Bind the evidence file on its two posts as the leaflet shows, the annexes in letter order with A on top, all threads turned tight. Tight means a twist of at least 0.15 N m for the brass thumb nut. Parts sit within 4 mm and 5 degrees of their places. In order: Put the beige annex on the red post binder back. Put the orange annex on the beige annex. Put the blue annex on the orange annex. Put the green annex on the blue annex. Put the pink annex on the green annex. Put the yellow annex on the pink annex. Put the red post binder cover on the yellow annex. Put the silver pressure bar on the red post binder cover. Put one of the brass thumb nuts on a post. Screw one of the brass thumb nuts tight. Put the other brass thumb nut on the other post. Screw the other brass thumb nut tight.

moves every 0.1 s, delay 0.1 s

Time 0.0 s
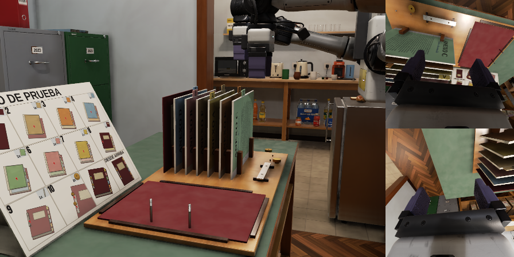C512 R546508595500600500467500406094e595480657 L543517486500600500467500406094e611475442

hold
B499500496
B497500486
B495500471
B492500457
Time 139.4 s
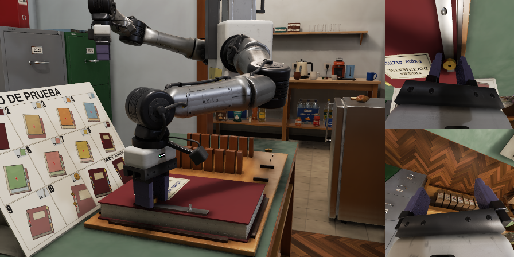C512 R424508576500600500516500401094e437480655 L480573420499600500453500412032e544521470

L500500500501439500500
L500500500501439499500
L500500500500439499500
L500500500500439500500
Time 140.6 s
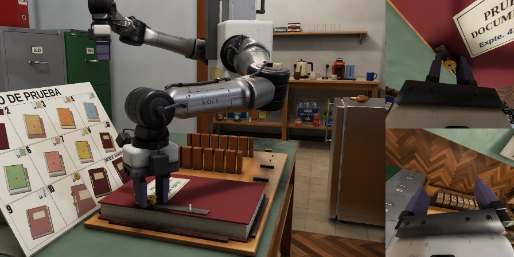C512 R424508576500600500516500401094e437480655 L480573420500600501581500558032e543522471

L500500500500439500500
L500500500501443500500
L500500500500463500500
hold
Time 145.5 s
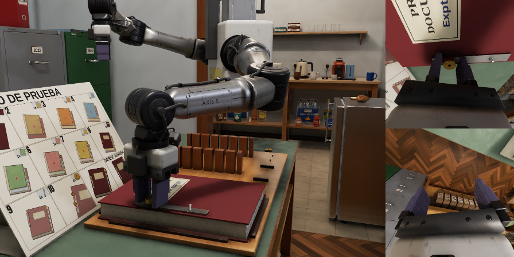C512 R424508576500600500516500401094e437480655 L480574420499600501588501452032e543522471

L500500500500439499500
L500499500500439500500
L500500500500438500500
L500500500501439500500
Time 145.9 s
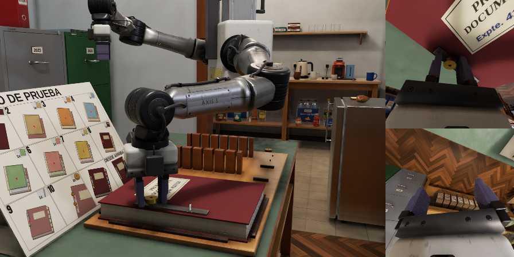C512 R424508576500600500516500401094e437480655 L480574420500600500592500539032e544522471

L500500500501439500468
L500500500500439500500
L500500500500443500500
L500500500500464500500
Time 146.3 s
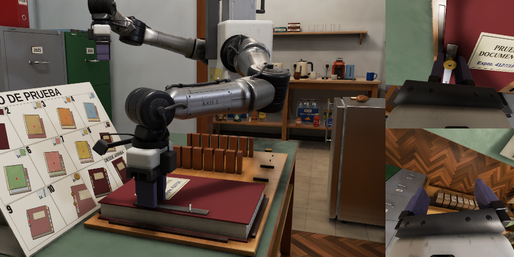C512 R424508576500600500516500401094e437480655 L480574420499600501528500596024e543523471

L500500500500486500500
hold
hold
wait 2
L500500500500525500500
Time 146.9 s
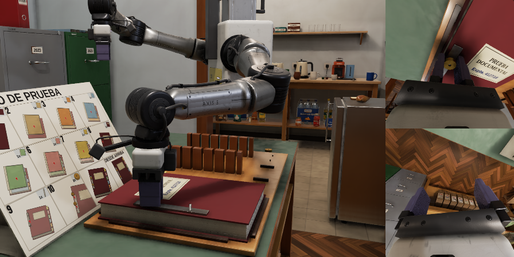C512 R424508576500600500516500401094e437480655 L480574420499600500506500600023e544523471

L500500500500550500500
L500500500500561500500
L500500500500561500500
L500500500499561500500
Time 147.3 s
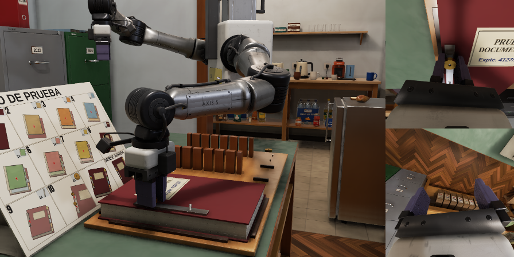C512 R424508576500600500516500401094e437480655 L480574420500600501559500581022e543523471

L500500500499561501500
L500500500500561501500e501494499
L500500500500562500500
L500500500500562500500
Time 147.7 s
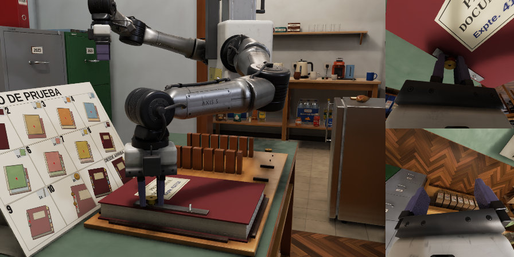C512 R424508576500600500516500401094e437480655 L479574420500600501600500505022e543522471

L501500500500561501500
L501500500500561501500
L501500500500561501500
L501500500499561500500
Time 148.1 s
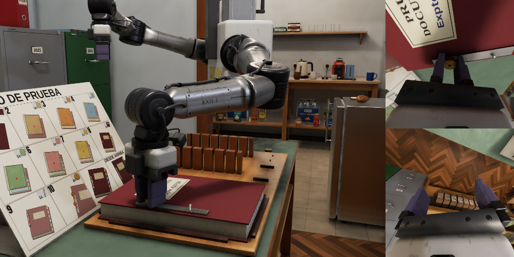C512 R424508576500600500516500401094e437480655 L479574420499600501566501424022e543521470

L501500500499561500500
L501500500499561500500
L501500500500561500500
L501500500500561500500
